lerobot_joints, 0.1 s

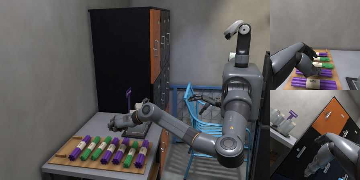R joints -20 102 -67 137 -89 -85 146, 292 -271 62, 78 1 -62, 62 0 79, 96, tips 17 -13 122, 29 106 123, 6 107 125, -18 107 121. L joints -2 65 -7 124 27 -47 87, 596 325 145, 45 -43 -78, -83 -51 -21, 40, tips 17 -19 124, 26 -75 125, 6 -76 125, -13 -40 66. Torso joints 606. Base. Camera 136 1256 663, 35 -89 -30, -93 -36 -4
{"right_j1.pos": -19.7, "right_j2.pos": 101.7, "right_j3.pos": -67.5, "right_j4.pos": 136.9, "right_j5.pos": -89.0, "right_j6.pos": -85.2, "right_j7.pos": 145.5, "right_grip.pos": 100, "right_thumb_x.pos": 16.9, "right_thumb_y.pos": -12.7, "right_thumb_z.pos": 121.9, "right_index_x.pos": 29.1, "right_index_y.pos": 106.0, "right_index_z.pos": 123.5, "right_middle_x.pos": 5.6, "right_middle_y.pos": 107.0, "right_middle_z.pos": 124.6, "right_ring_x.pos": -18.0, "right_ring_y.pos": 106.8, "right_ring_z.pos": 121.1, "left_j1.pos": -2.0, "left_j2.pos": 65.1, "left_j3.pos": -6.9, "left_j4.pos": 123.7, "left_j5.pos": 27.4, "left_j6.pos": -46.9, "left_j7.pos": 86.5, "left_grip.pos": 42, "left_thumb_x.pos": 17.0, "left_thumb_y.pos": -18.6, "left_thumb_z.pos": 124.0, "left_index_x.pos": 26.1, "left_index_y.pos": -75.3, "left_index_z.pos": 124.9, "left_middle_x.pos": 5.6, "left_middle_y.pos": -75.7, "left_middle_z.pos": 124.7, "left_ring_x.pos": -13.1, "left_ring_y.pos": -40.4, "left_ring_z.pos": 66.4, "t1.pos": 606.1, "forward.pos": 0.0, "left.pos": 0.0, "turn_left.pos": 0.0}

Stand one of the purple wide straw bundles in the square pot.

{"right_j1.pos": -19.7, "right_j2.pos": 101.7, "right_j3.pos": -67.5, "right_j4.pos": 136.9, "right_j5.pos": -89.0, "right_j6.pos": -85.2, "right_j7.pos": 145.5, "right_grip.pos": 100, "right_thumb_x.pos": 16.8, "right_thumb_y.pos": -12.7, "right_thumb_z.pos": 121.9, "right_index_x.pos": 29.1, "right_index_y.pos": 105.9, "right_index_z.pos": 123.5, "right_middle_x.pos": 5.6, "right_middle_y.pos": 107.0, "right_middle_z.pos": 124.6, "right_ring_x.pos": -18.0, "right_ring_y.pos": 106.8, "right_ring_z.pos": 121.1, "left_j1.pos": 0.9, "left_j2.pos": 74.7, "left_j3.pos": -9.1, "left_j4.pos": 116.6, "left_j5.pos": 45.1, "left_j6.pos": -40.6, "left_j7.pos": 72.6, "left_grip.pos": 42, "left_thumb_x.pos": 17.1, "left_thumb_y.pos": -18.3, "left_thumb_z.pos": 124.0, "left_index_x.pos": 25.9, "left_index_y.pos": -75.3, "left_index_z.pos": 124.9, "left_middle_x.pos": 5.6, "left_middle_y.pos": -75.8, "left_middle_z.pos": 124.6, "left_ring_x.pos": -13.2, "left_ring_y.pos": -40.4, "left_ring_z.pos": 66.4, "t1.pos": 606.1, "forward.pos": 0.0, "left.pos": 0.0, "turn_left.pos": 0.0}
